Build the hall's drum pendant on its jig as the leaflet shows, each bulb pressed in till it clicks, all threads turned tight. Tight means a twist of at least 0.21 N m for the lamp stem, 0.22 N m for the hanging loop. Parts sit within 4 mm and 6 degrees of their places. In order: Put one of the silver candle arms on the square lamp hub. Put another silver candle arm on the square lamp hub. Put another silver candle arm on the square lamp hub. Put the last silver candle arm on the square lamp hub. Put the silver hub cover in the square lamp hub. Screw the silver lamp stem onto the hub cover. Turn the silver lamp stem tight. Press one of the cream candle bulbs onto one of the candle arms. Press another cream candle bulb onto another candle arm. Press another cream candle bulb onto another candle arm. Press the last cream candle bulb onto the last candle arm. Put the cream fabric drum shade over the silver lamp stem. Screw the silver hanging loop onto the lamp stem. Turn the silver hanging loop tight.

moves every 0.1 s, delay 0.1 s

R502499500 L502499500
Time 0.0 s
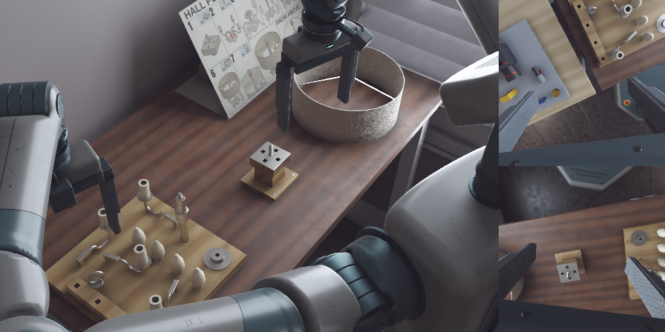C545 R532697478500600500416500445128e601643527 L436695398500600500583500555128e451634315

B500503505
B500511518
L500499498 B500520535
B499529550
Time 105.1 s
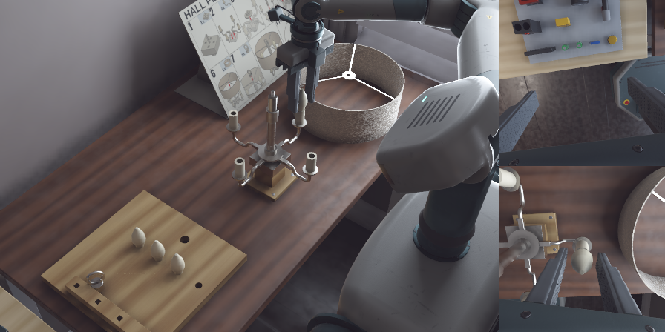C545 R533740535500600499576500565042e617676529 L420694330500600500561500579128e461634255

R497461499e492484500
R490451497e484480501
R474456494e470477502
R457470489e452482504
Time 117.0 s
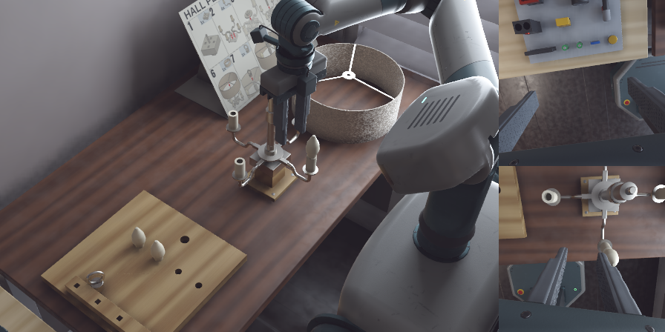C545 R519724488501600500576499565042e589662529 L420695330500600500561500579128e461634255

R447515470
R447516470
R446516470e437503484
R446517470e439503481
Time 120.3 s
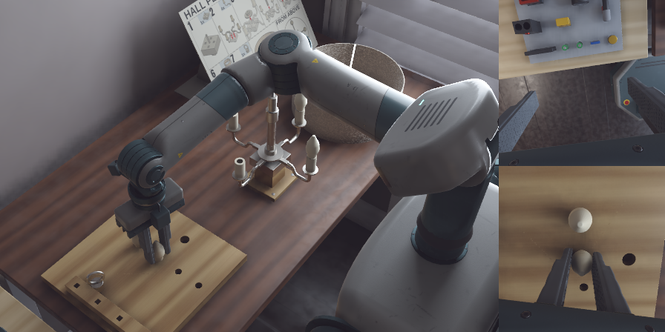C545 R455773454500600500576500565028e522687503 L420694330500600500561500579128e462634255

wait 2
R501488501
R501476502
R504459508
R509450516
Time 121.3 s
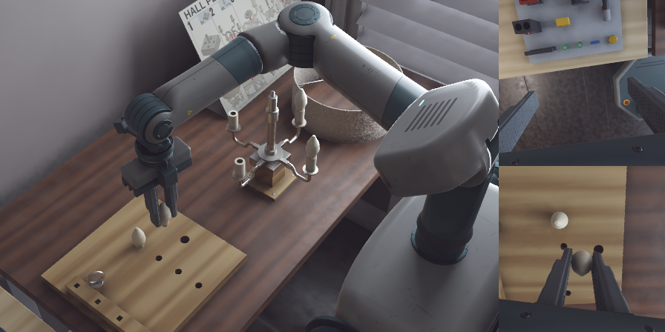C545 R462751467500600500576500565028e534674512 L420694330500600500561500579128e462634255

R528470556e542484525
R528470556e543484523
R529471555e544485521
R528471555
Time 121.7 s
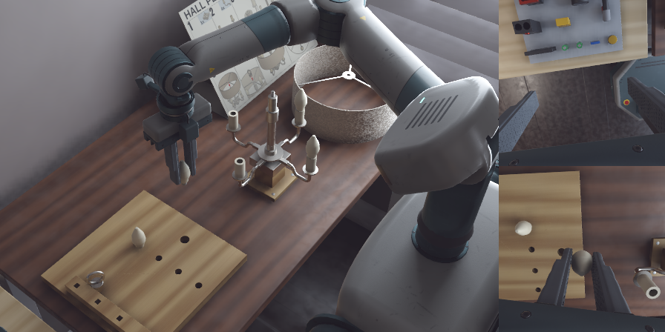C545 R471741486500600500576500565028e549668521 L420695329500600500561500579128e461634255

R528471556
R528471556
R528471556
R528471556
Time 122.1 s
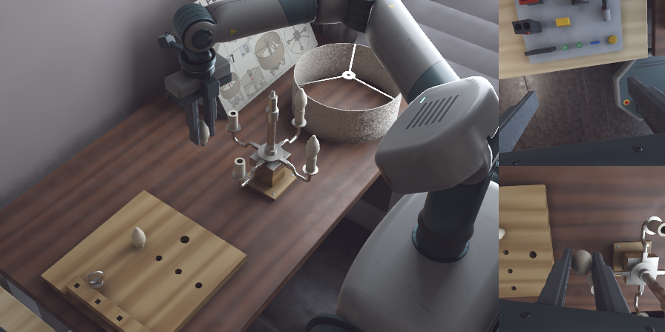C545 R481731505500600500576500565028e564665526 L420695330500600500561500579128e461634255

R528471556
R528475555
R526492550e527500506
R522509543e520505505
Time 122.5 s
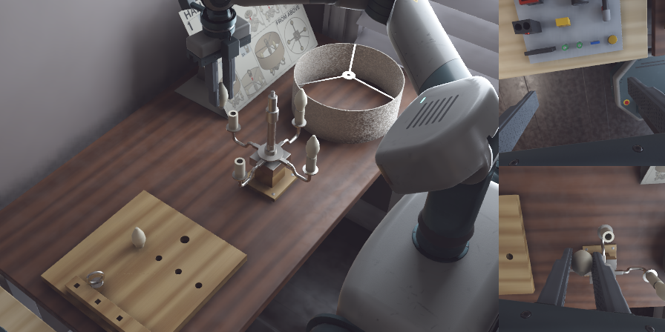C545 R490723524500600499576500565028e575663528 L420694330500600500561500579128e461634255

R515523529
R508526515
R503518505
R502509500
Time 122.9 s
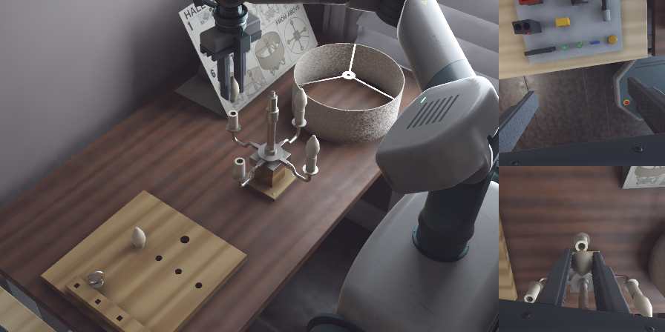C545 R494731532501600500576500565028e579667529 L420694330500600500561500579128e461634255

hold
hold
hold
hold
R500508500
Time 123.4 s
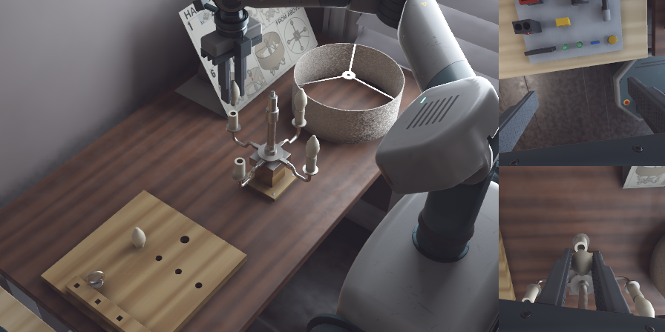C545 R494732531500600500576500565028e579667529 L420694330500600500561500579128e461634255

R500515499
R501519499
R501517499
R501515500
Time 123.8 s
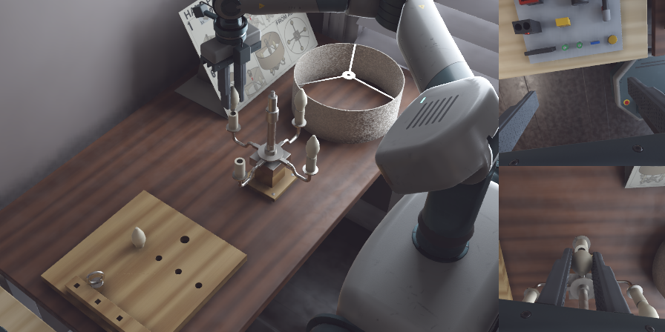C545 R494737531501600500576500565028e579670530 L420694330500600500561500579128e461634255

R501514500
R501514500
R500514500
R501512500
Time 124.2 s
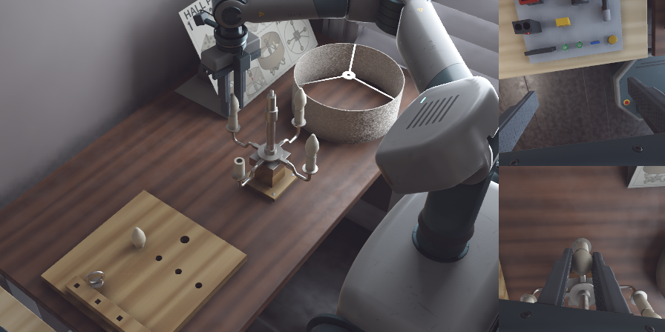C545 R493741531500600501576500565028e579672530 L420694329500600500561500579128e461634255

R502510500
R503505499
R503501499
R503496499
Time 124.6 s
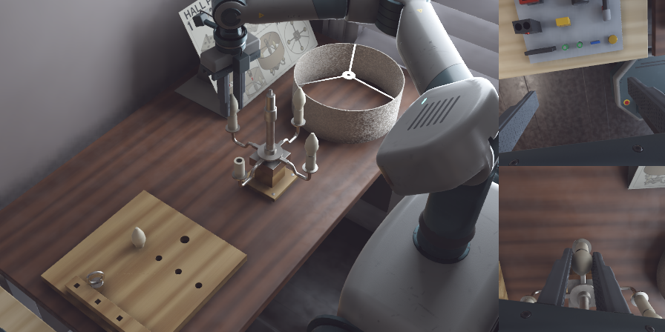C545 R493741531500600501576500565028e578672530 L420695329500600500561500579128e461634255

R504493499
R503492499
hold
hold
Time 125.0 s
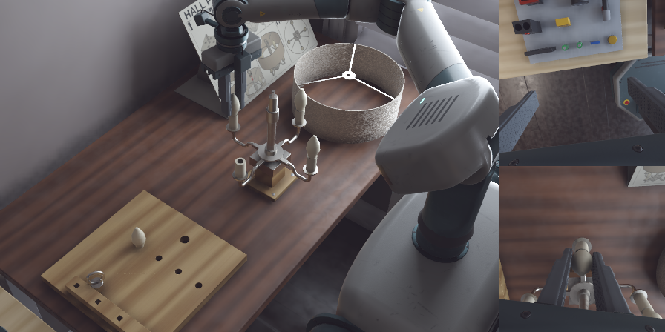C545 R494740531500600500576500565028e579672530 L420694330500600500561500579128e461634255

hold
R500498501
R500500501500500500514
hold
hold
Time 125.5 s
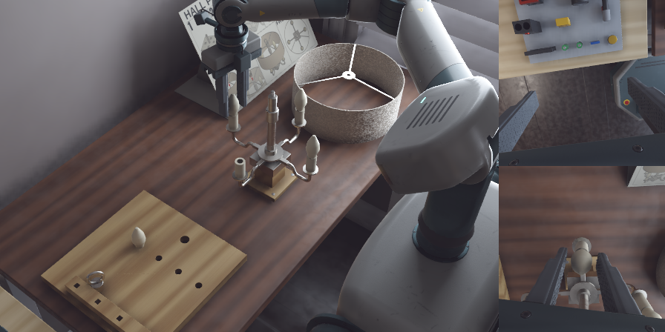C545 R494740531500600500576500565042e579672530 L420694330500600500561500579128e461634255

hold
R501498500
R501489500
R501477499
R499461496
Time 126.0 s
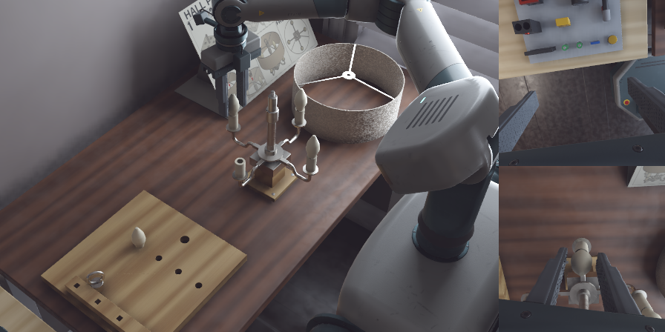C545 R494739531501600500576500565042e579670530 L420694330500600500561500579128e461634255

R495451491e493476495
R485457477e483478493
R475474463e471484491
R468495452e464493490
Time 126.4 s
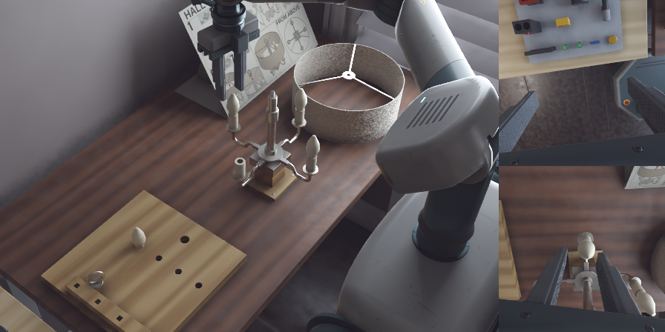C545 R491725527500600500576500565042e574663528 L420694330500600500561500579128e461634255

R465508449e460499489
R465515447500500500500e457501487
R465517447
R465517447
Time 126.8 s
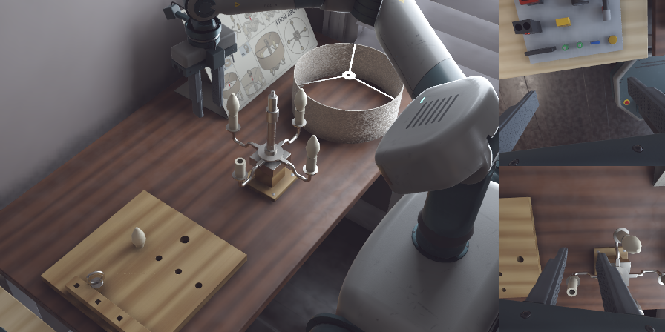C545 R478727510501600500576499565042e560663524 L420695330500600500561500579128e461634255

R465517447
R464517448
R464517448
R464517448
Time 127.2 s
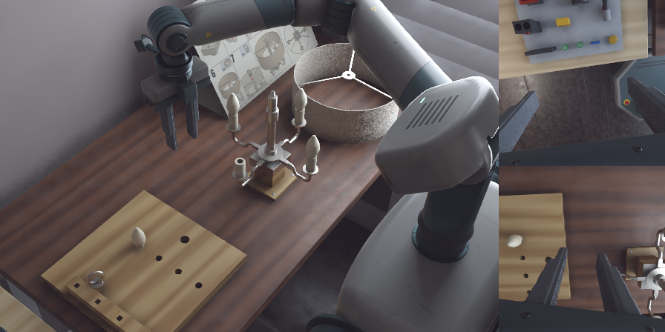C545 R465733491501600500576499565042e543665517 L420695330500600500561500579128e461634255

R465517448
R466519449
R468523451
R474532460
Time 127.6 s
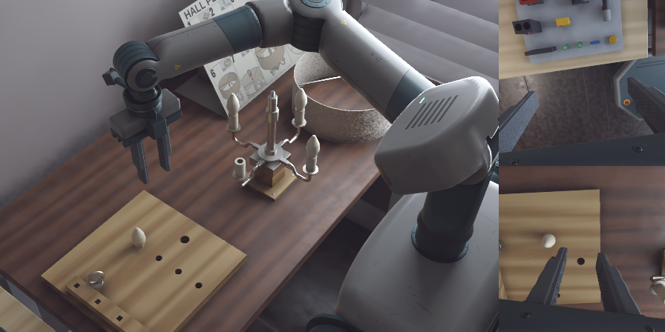C545 R452740474501600500576499565042e528669507 L420695329500600500561500579128e461634255

R480539470
R489539482
R495532491
R500520497
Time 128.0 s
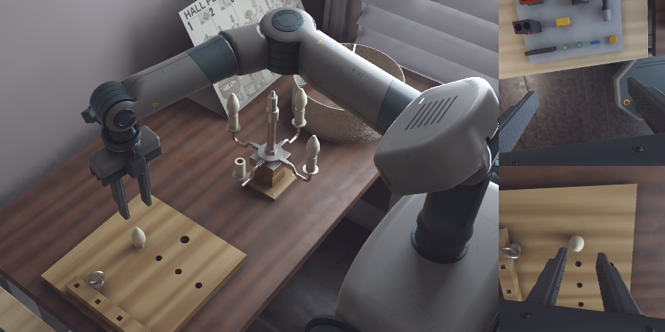C545 R445753464501600500576499565042e520676502 L420695329500600500561500579128e461634255

hold
hold
hold
R501509499
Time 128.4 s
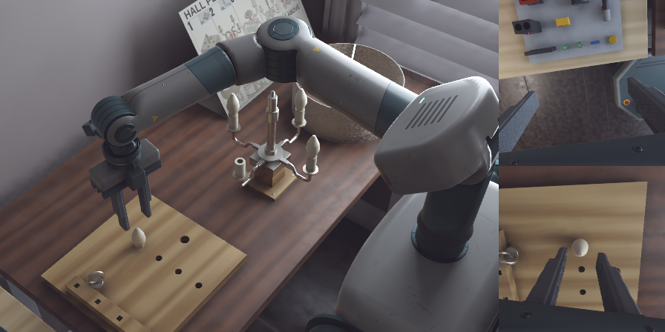C545 R445756463500600500576500565042e520678502 L420694329500600500561500579128e461634255

R500521497e496509496
R501533497e495517496
R501538498
R501535499
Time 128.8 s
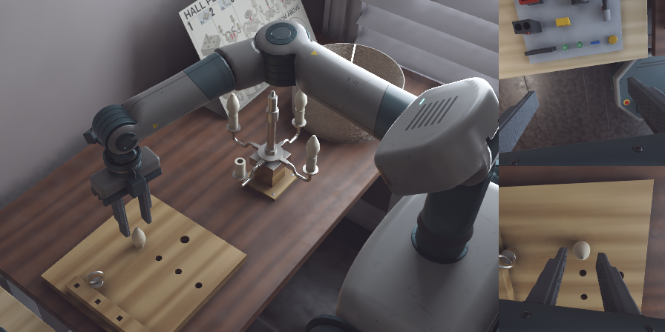C545 R444764462501600500576500565042e519683501 L420694329500600500561500579128e461634255

R501527500
R501515500
hold
hold
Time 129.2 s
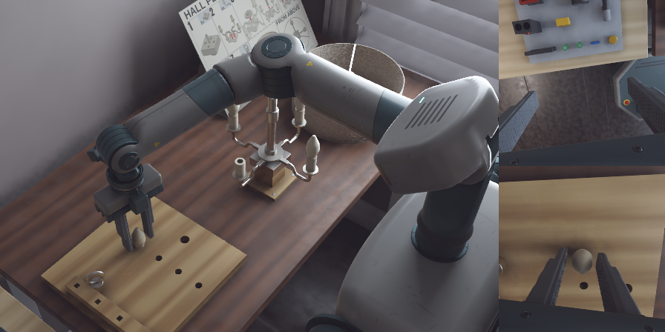C545 R444773462501600500576500565042e519687500 L420695330500600500561500579128e461634255

R502499500500500501460
R502499500500500501460
R501499501500500500472
R501499501
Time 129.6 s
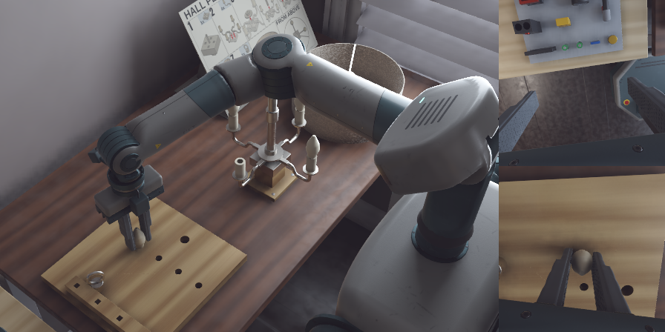C545 R445773462500600500576500565028e519687500 L420695330500600500561500579128e461634255

hold
hold
R502488500
R503476500
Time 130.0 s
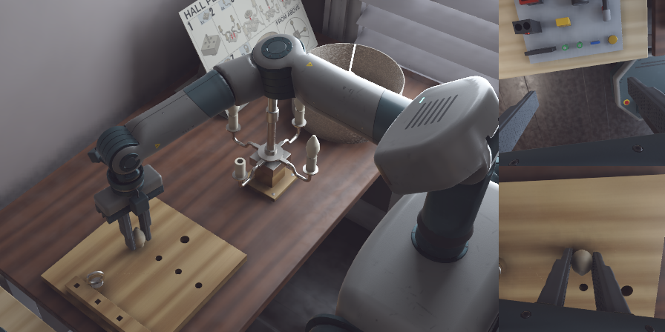C545 R444773462500600500576500565028e519687500 L420695329500600500561500579128e461634255

R507458504
R515447508
R527445516
R537449521
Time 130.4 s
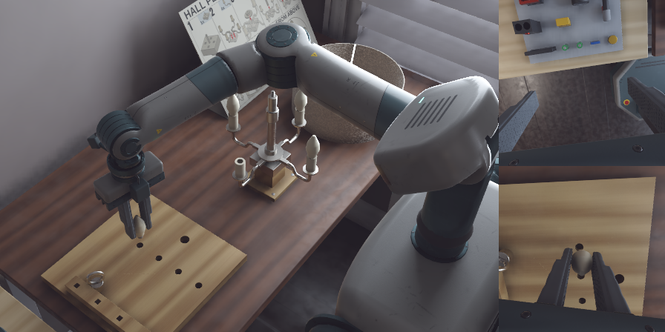C545 R447759464500600500576500565028e523677505 L420695329500600500561500579128e461634255

R545455526
R549459529
R551461530
R552462530
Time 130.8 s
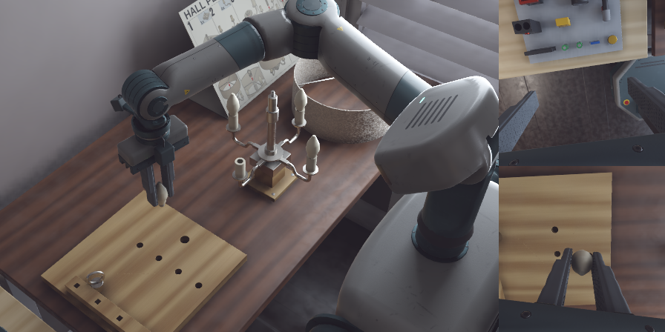C545 R462744473499600500576501565028e539669515 L420694330500600500561500579128e461634255

R552462530e550478523
R552462530
R552462530
R552465530
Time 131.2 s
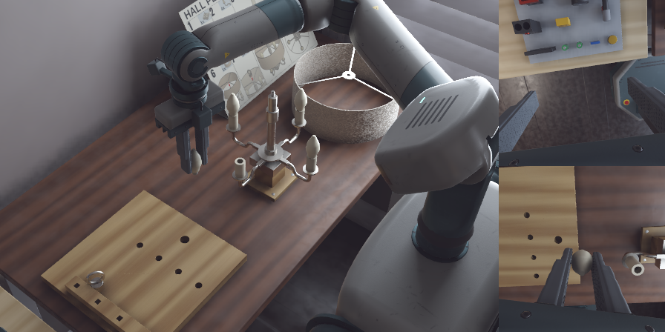C545 R479731483499600500576500565028e558661523 L420695330500600500561500579128e461634255

R549481528
R543500525
R530517517
R516524509
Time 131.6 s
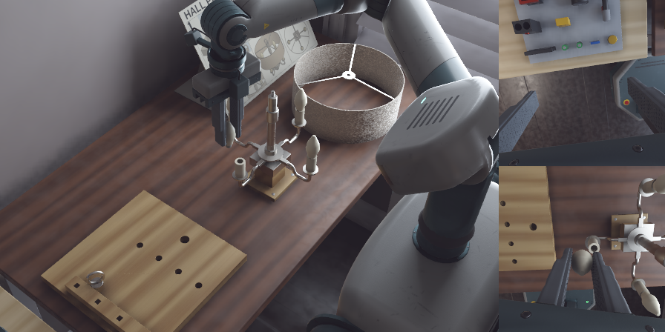C545 R495726492500600500576500565028e574662528 L420694329500600500561500579128e461634255

R506518503
R502509500
hold
hold
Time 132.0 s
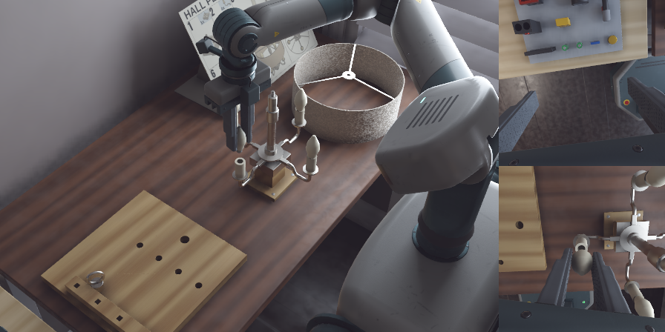C545 R498731493500600500576500565028e575664528 L420695330500600500561500579128e461634255

hold
hold
R501508500
R502516499e499506501
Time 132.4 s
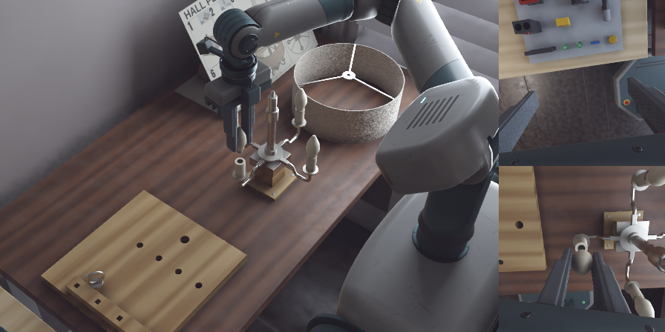C545 R498732493500600500576500565028e575665528 L420694330500600500561500579128e461634255

R502520499e498509501
R502517499e499507501
R501515499
R501515500
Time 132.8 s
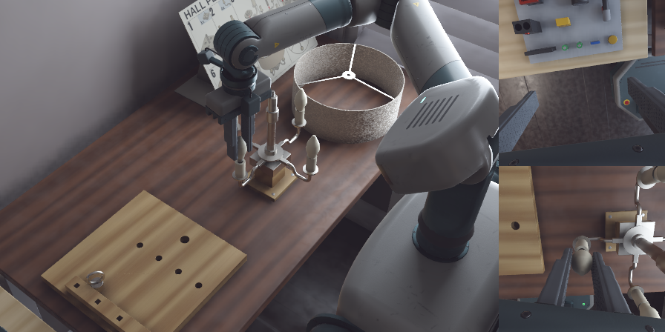C545 R498738493501600500576500565028e575667529 L420694330500600500561500579128e461634255

R501515500
R501514499
R502512500
R502510501
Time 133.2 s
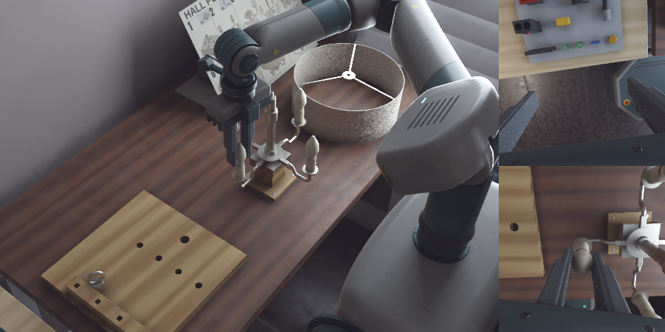C545 R497741492500600500576500565028e574669529 L420694329500600500561500579128e461634255

R502505502
R503500503
R503495503
R503492503
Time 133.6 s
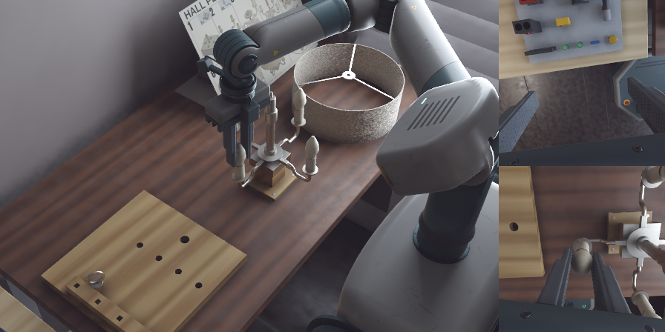C545 R498741492500600500576500565028e574669529 L420695330500600500561500579128e461634255

hold
R502494500
hold
hold
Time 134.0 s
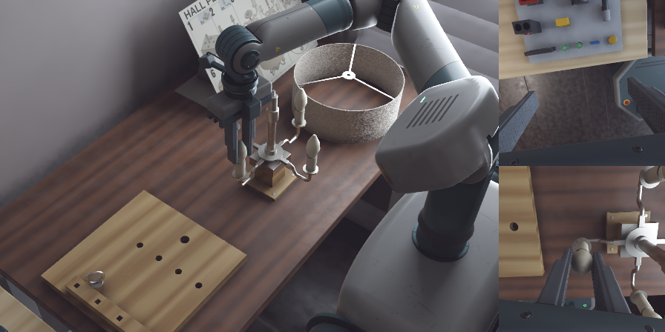C545 R498740493500600499576501565028e576669529 L420694330500600500561500579128e461634255

hold
R501498499
R500500499501500500514
R500501499
hold
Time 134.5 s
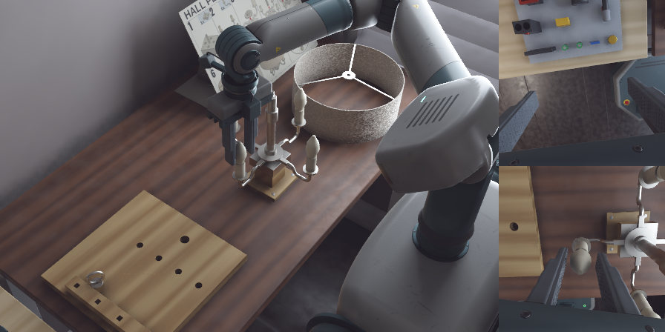C545 R498740493499600500576501565042e575669529 L420694329500600500561500579128e461634255

hold
R502499501
R502490500
R502478500
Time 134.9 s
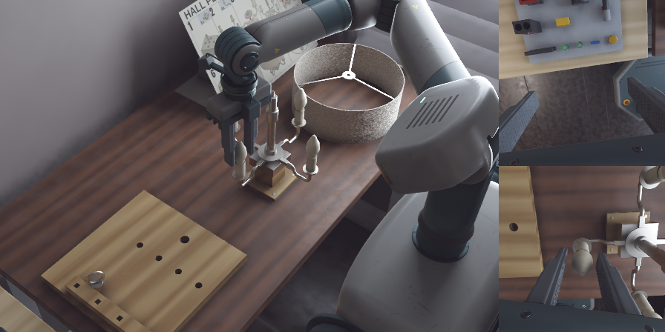C545 R498740493500600500576500565042e575668529 L420695330500600500561500579128e461634255

R505462500
R511451502e510474497
R527454505500499500500
R544466509
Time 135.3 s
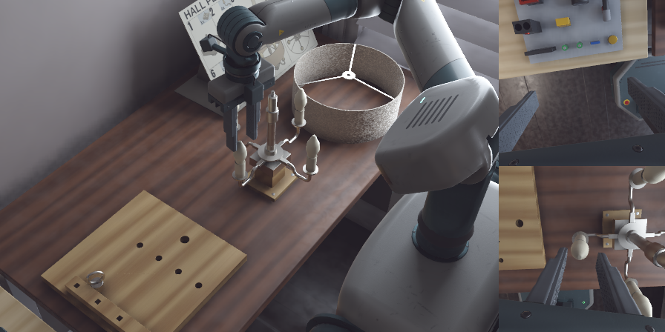C545 R501726493500600500576500565042e579661528 L420695330500600500561500579128e461634255

R557483513
R562495518499499499500
R561503523499498499500
R558505529500498499497
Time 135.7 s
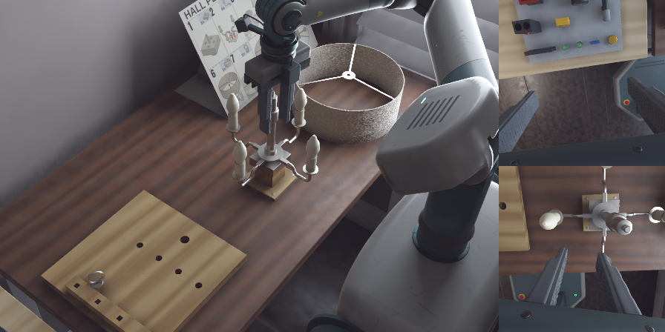C545 R521722499500600500574501567042e600663530 L420694330500600500561500579128e461634255

R553506537500498499500
R549506543500498499500e557515493
R543506549
R538505553500498500496
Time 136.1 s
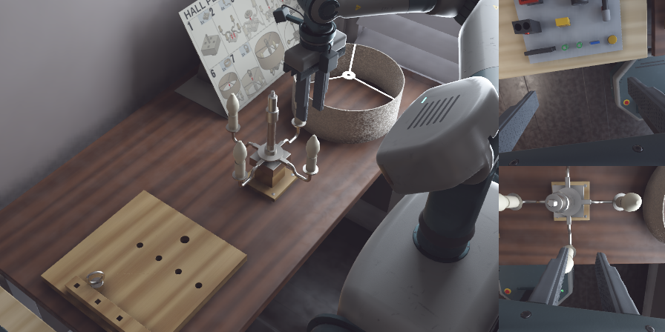C545 R538724513500600499573501569039e621669527 L420694330500600500561500579128e461634255

R533505556501498500500
R531505557501498500497
R530505558
R530505558501498500500
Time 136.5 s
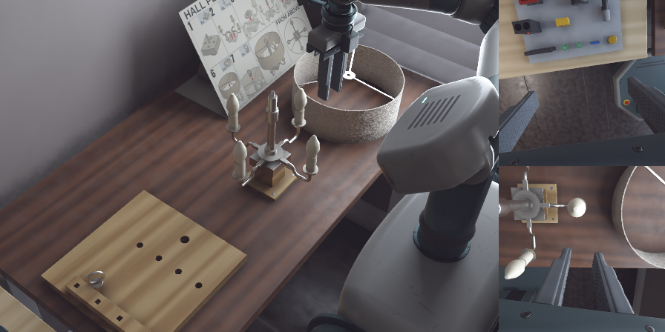C545 R549726532500600499571501570032e633674524 L420694330500600500561500579128e461634255

R529505559501498500500
R529505558501498500496
R530506558e507501497
R529506558501498500497
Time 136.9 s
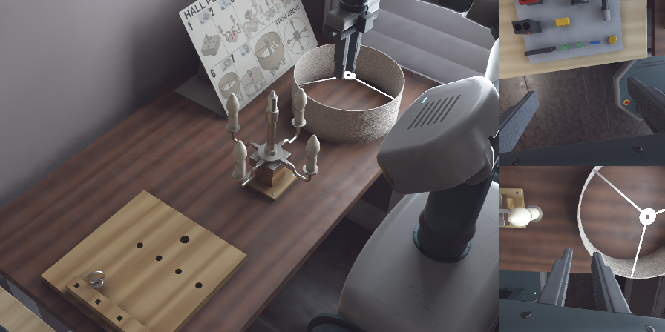C545 R560728552500600499570501572028e638676522 L420694330500600500561500579128e461634255

R529507558
R527511555502498500500
R523522547
R518533536502499499500
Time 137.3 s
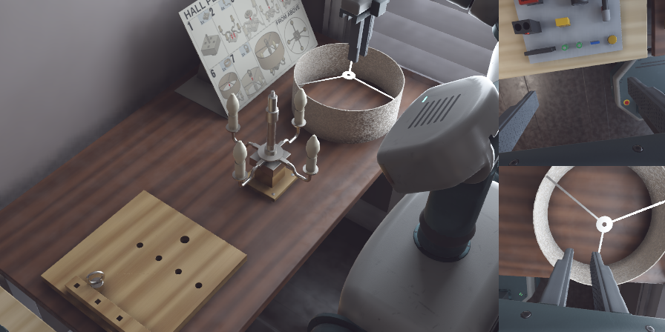C545 R570732571499600499568501573025e638677522 L420694330500600500561500579128e461634255

R511536522
R505531511
R501519503
hold
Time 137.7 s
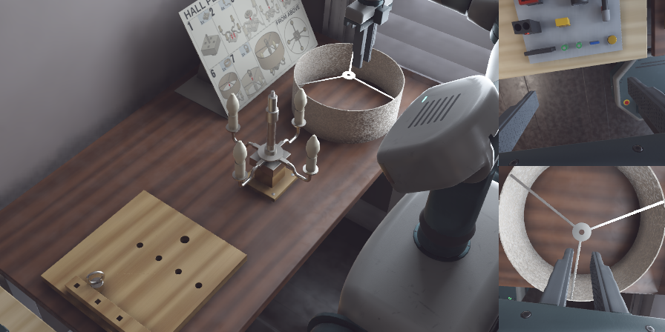C545 R572744577500600499568500574025e638679523 L420694330500600500561500579128e461634255

hold
hold
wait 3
R500498498
hold
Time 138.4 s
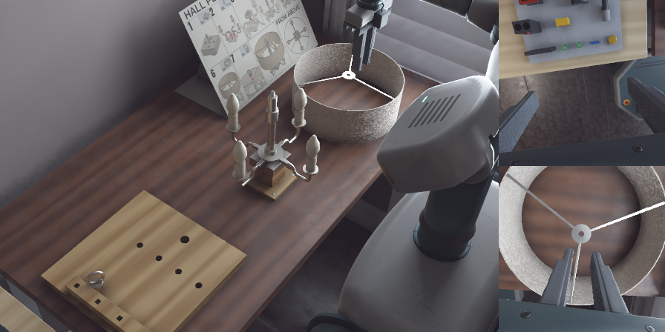C545 R572744577500600500568500573025e638679523 L420694330500600500561500579128e461634255

hold
R500499499
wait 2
R502509496
R503519493500501500500
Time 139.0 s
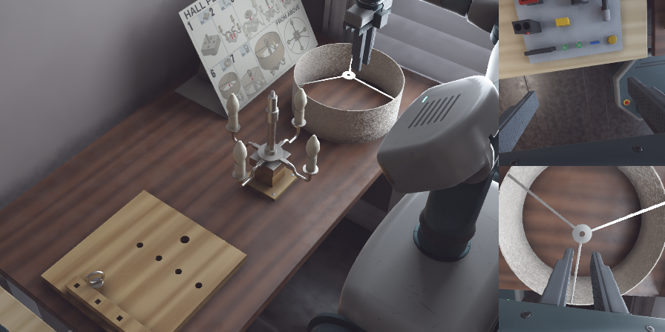C545 R572744577500600500568500573025e638679523 L420694330500600500561500579128e461634255

R503532493
R501537495500501501500
R501534498
R501525499
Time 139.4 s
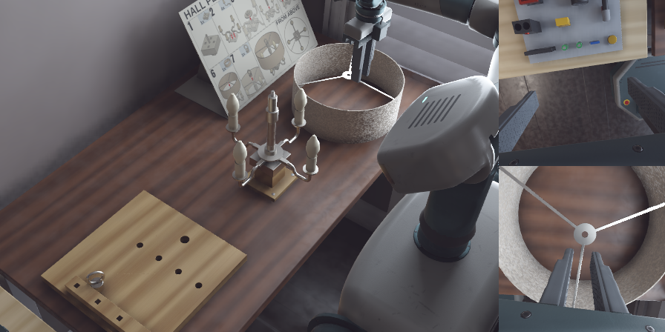C545 R573755575500600500569500573025e639682522 L420694330500600500561500579128e461634255

R501514499
hold
R500501499
R500499499500500500475
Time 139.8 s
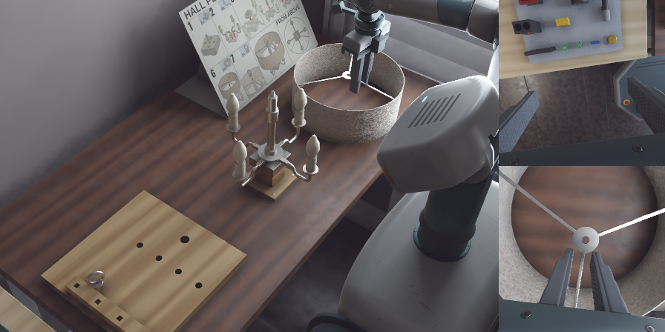C545 R573760575500600500569500573025e639683522 L420694330500600500561500579128e461634255

hold
hold
hold
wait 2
R500488499
